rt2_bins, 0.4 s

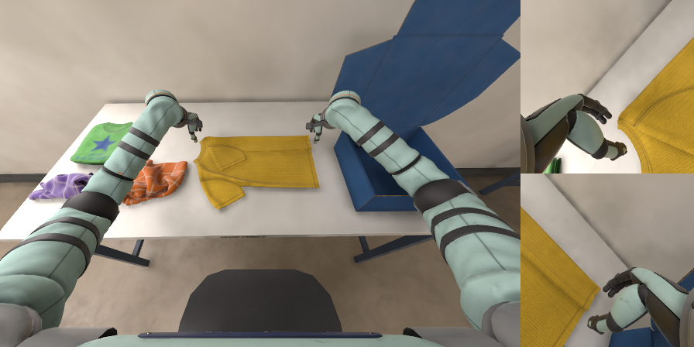R 624 -201 113, 1 0 -100, 100 1 1, 45, tips 13 11 105, 18 68 105, 3 68 105. L 630 236 113, 1 0 -100, -100 -1 -1, 44, tips 12 -11 105, 18 -68 106, 3 -68 106. Base. Head 0 48. Camera 135 0 563, 57 0 -82, 0 -100 0

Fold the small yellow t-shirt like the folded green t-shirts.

0 67 128 135 128 128 128 113 128 128 128 128 128 128 128 128 128 63 131 134 128 128 128 115 128 128 128 128 128 128 128 128 128 128 128 128 128 128
